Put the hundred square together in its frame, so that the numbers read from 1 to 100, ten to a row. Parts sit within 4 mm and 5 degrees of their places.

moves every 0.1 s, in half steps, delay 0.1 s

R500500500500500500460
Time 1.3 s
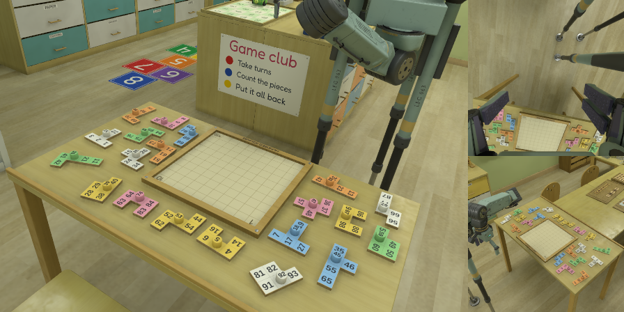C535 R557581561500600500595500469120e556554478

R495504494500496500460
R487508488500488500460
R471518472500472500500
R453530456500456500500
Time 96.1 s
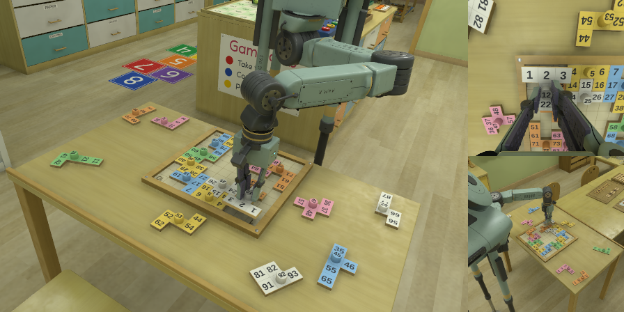C535 R520641414500600500415500552019e599581459

hold
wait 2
R500516500500498500500
R501530498500496500500
R499532498
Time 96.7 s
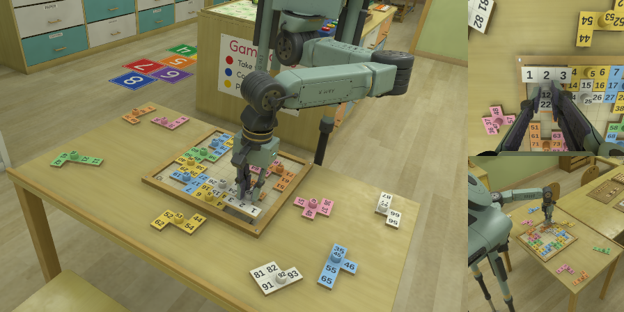C535 R520643414500600500414500551019e599582459

R499522498
R500516500
R500514500
hold
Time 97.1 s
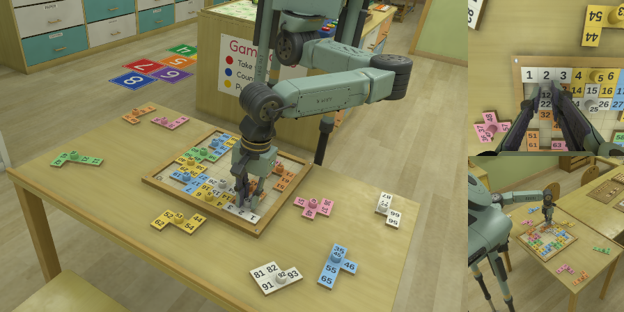C535 R520647414500600500414500551019e599584459

hold
R501496498
R501486498
R500480500
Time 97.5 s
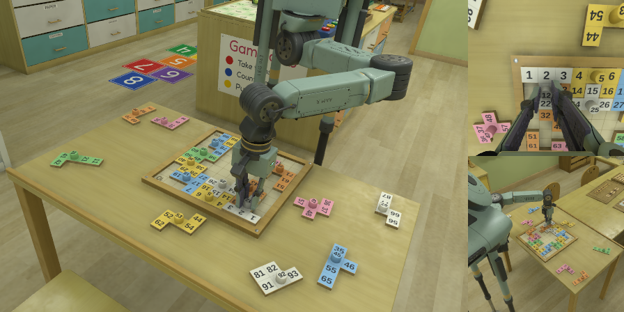C535 R520646414500600500414500551019e599583459

R500482500
R500490500
hold
hold
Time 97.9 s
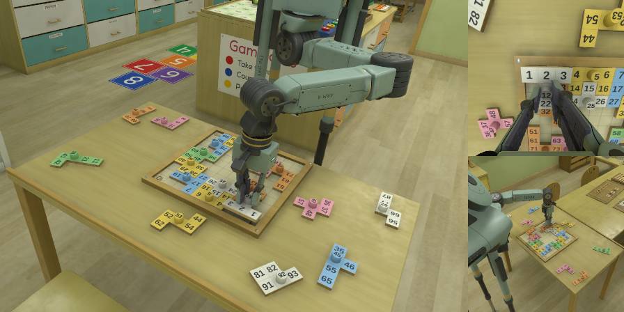C535 R520644414500600500414500550019e598582459

hold
hold
R498500499507500496500
R498502499513500491500
R498504499511500493500
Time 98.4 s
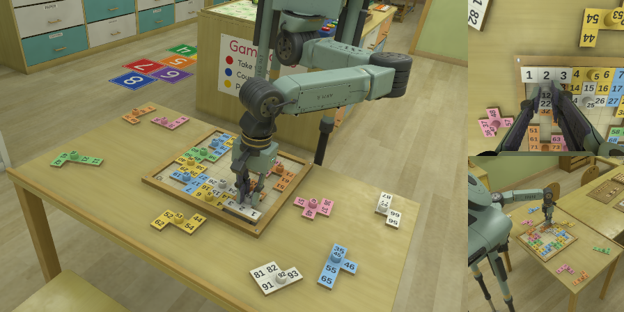C535 R520644414502600503414500550019e598582458

R500506500
R502512501
R500516500
R500518500
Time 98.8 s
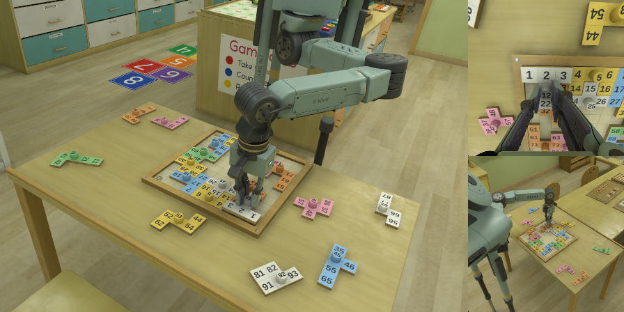C535 R520646414504600506414500550019e595583457

R500514500
R500508500
hold
hold
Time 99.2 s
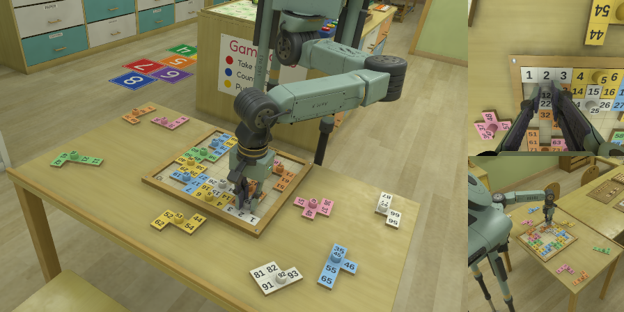C535 R520648413504600506414500550019e595584457

R500500500501500498521
hold
hold
hold
hold
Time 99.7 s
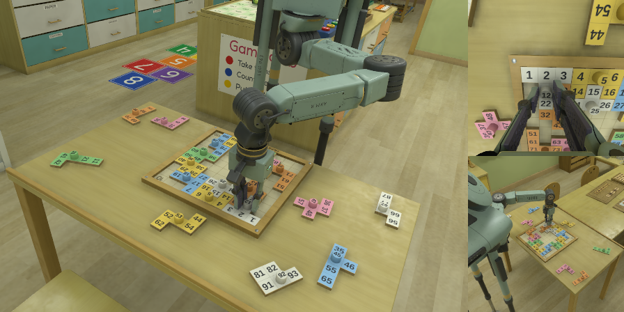C535 R520648413505600506414501550029e594584456

hold
R500494500
R500482500
R502472494499502502500
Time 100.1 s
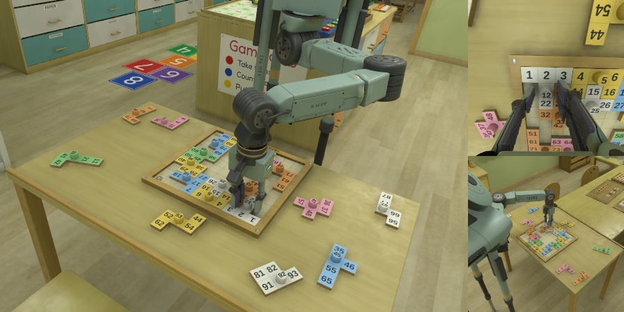C535 R520647413505600506414501550040e594583456

R505472485499506502500
R510480466499512502500
R517490443498518501500
R524498426498524501500
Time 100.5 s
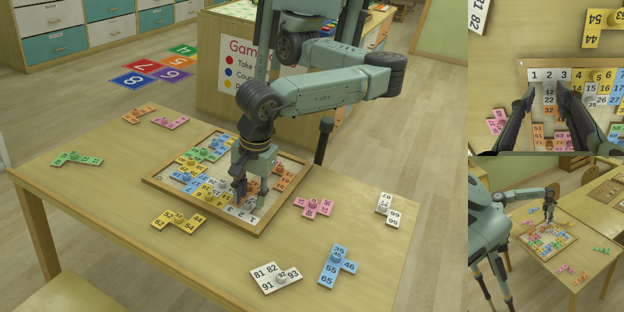C535 R521642410504600506416500554040e594581457

R528502414498526501500
R530502409497528503500
R530500407495530503500
R530500407495530503500
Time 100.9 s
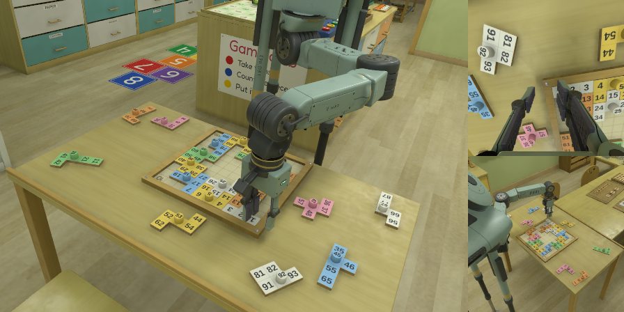C535 R526642393503600504427500568040e588583454

R530500407495530503500
R526502414497528503500
R524502421497524503500
R518506439495518503500
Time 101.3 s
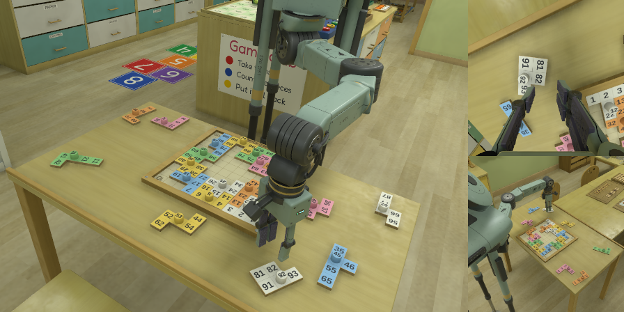C535 R532642374501600502443499582040e577585451

R513510458496514501500
R507512477
R501512490
R501508496498500499500
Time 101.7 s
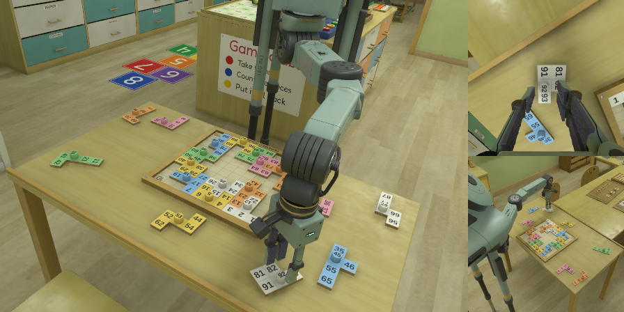C535 R535644365500600501452499588040e567587449

R500504500
hold
hold
hold
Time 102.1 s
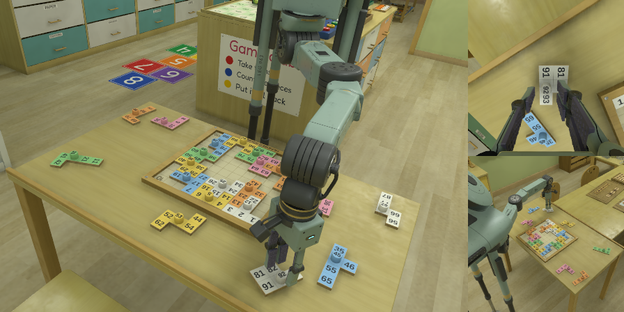C535 R535645365500600500452500588040e567587449

hold
R500516500500500500473
R500530500
R500528500
R500512500
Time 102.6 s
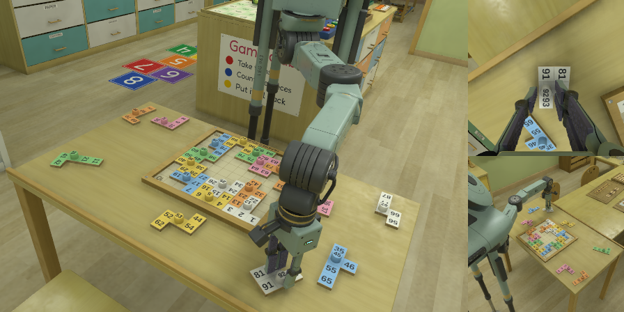C535 R535649365500600500452500588028e568589449

hold
hold
hold
R500498500500498500492
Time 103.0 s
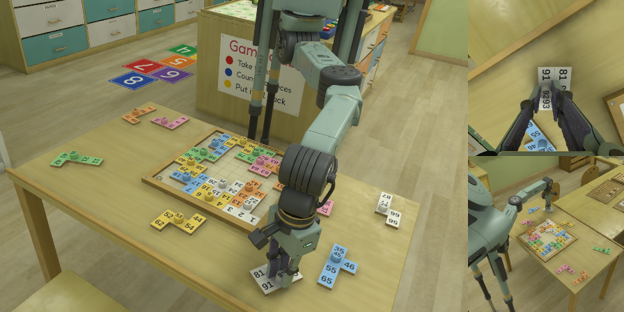C535 R535649365500600500452500588019e568590449

R500484500
R501468502
R502454513500494500500
R505452526500484500500
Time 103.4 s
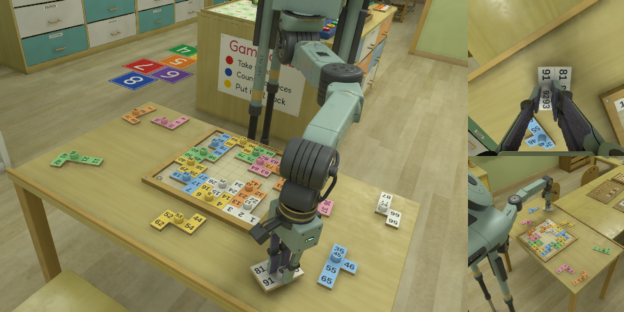C535 R535645365500600500451500587019e568588449

R508464550500468500500
R512480577502454501500
R515492596501444502500
R516498605501438502500
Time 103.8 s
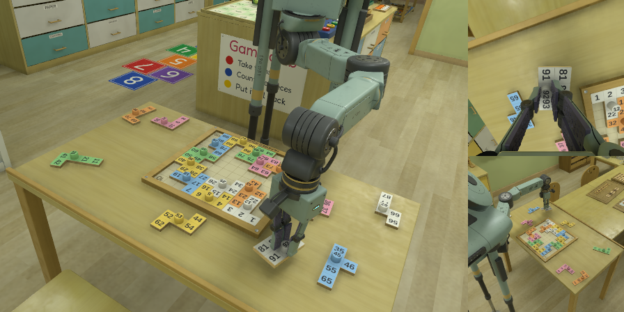C535 R537639377501600499430501572019e583583452

R516500607502436501500
R515500609504436501500
R515500611504434501500e575492548
R517500612504434501500e567492547
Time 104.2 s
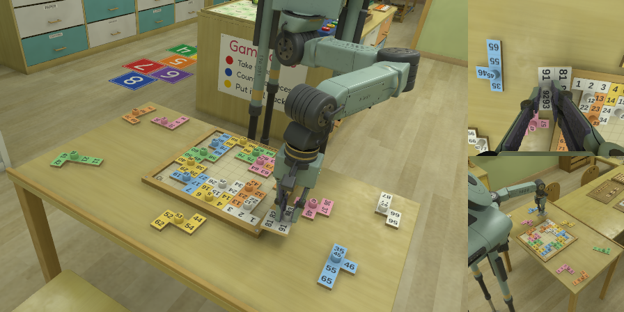C535 R540639399500600499406500534019e603580462

R516500607502434501500e562488550
R515502609502434501500
R516500607502436501500
R516500607502436501500
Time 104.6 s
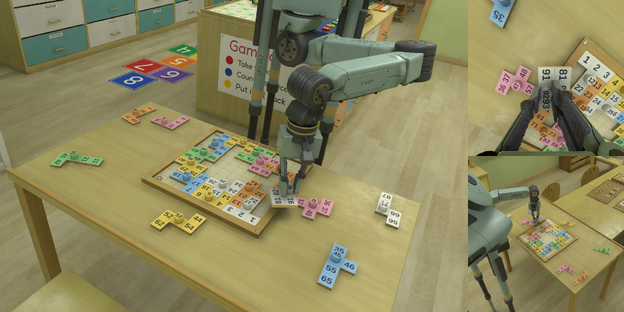C535 R544639422500600499401500489019e617577472

R516500607502436501500
R516500607504434501500
R515500609504434501500
R514498605502436501500
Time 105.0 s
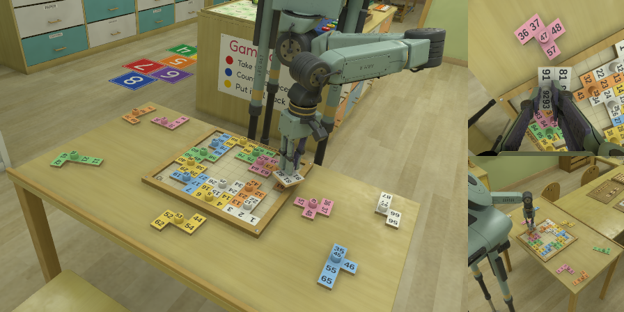C535 R548639446500600499419500441019e629571487

R513500596502442501500e529480557
R511504581502450501500e525486549
R508508557502466501500e515496532
R505512533502480501500e506498516
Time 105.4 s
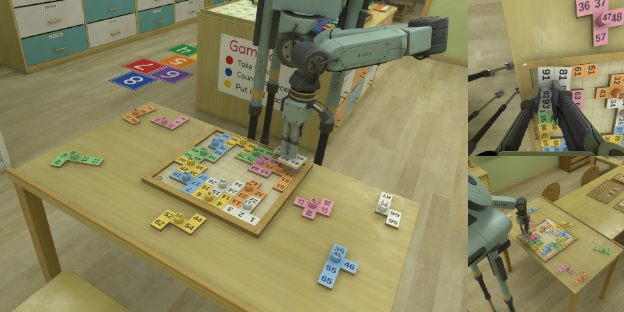C535 R551639462500600500443500418019e633568496

R500510515502490501500
R501504504
hold
hold
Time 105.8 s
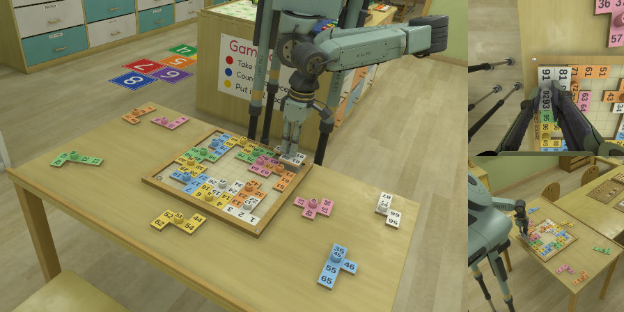C535 R551641465500600500448500414019e634567499

hold
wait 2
R500514500
R500528500
R500530500
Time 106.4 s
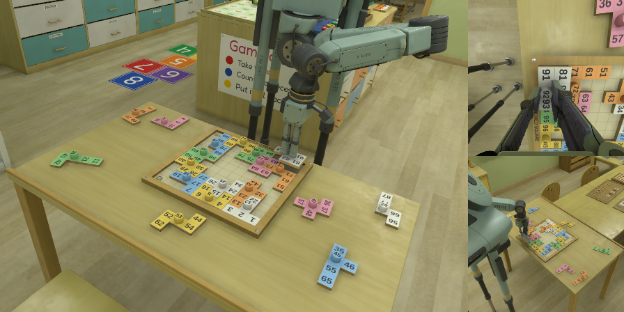C535 R551643465500600501448500414019e634568498

R500524500
R500516500
R500514500
hold
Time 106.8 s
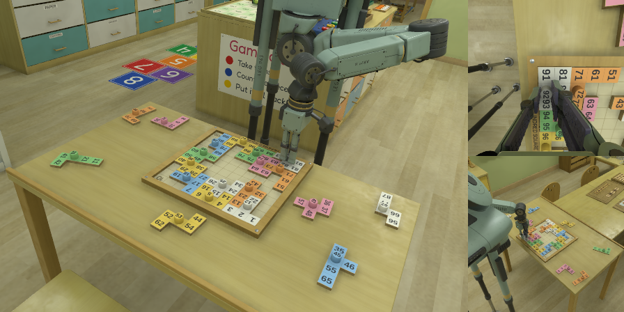C535 R551647465500600500448500415019e634570497

hold
hold
R500500500500500500521
hold
hold
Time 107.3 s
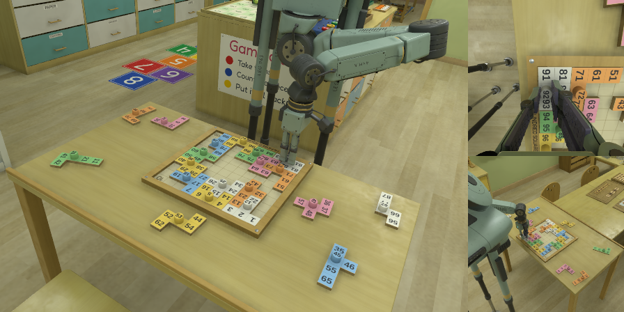C535 R551648465500600500448500414019e634570497

hold
hold
hold
R500494500
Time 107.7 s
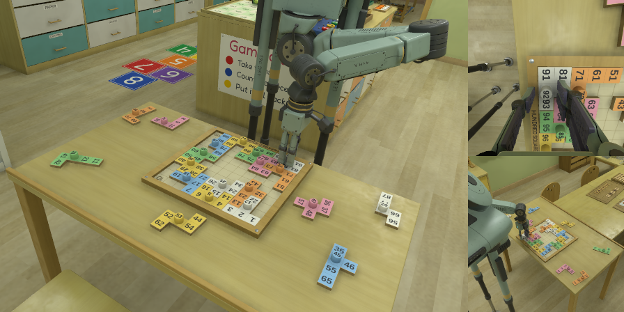C535 R551648465500600500448500414040e634570497

R500482500
R502472494
R503472482
R508480461500498500500
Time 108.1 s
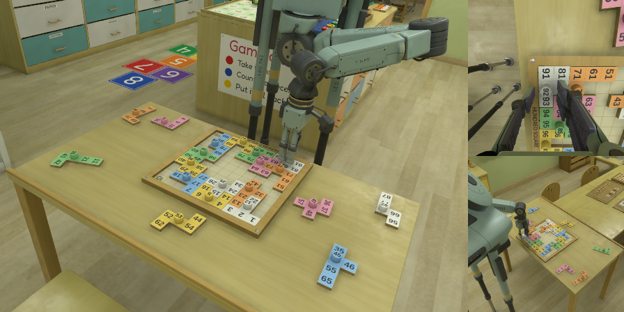C535 R551644465500600500448500415040e634569498

R514492433500496500500
R520498412500494500500
R522500400500494500500
R523500394498494499500e480518461
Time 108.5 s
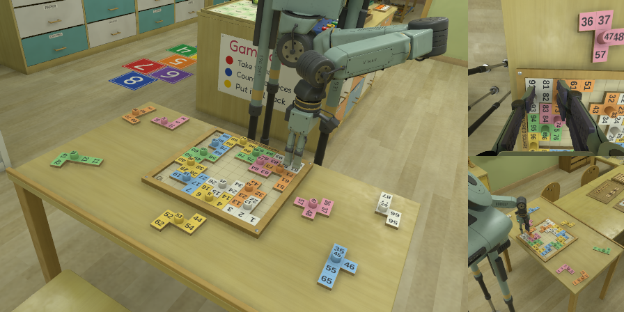C535 R554642453500600501450500413040e633568495

R525502390498494499500
R522502400498494499500
R519502410
R514504431498496499500
